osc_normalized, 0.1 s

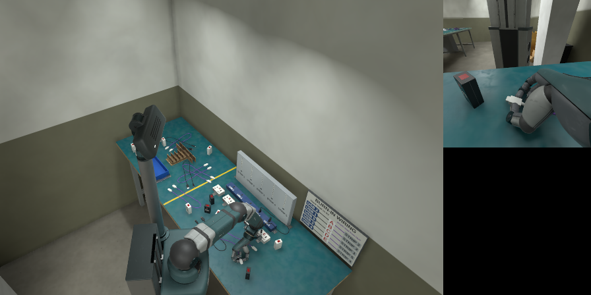R 338 227 0, 4 -66 -75, -100 -7 0, 5, tips 18 32 106, 19 59 108, 7 44 66. Base. Camera 139 -674 1617, 7 76 -65, 100 -8 1

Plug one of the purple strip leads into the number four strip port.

[-0.029, -0.015, -0.002, -0.067, -0.006, -0.031, 0.95, 0.000, 0.000, 0.000, 0.000, 0.000, 0.000, 0.000, 0.000, 0.000, 0.000, 0.000, 0.000]
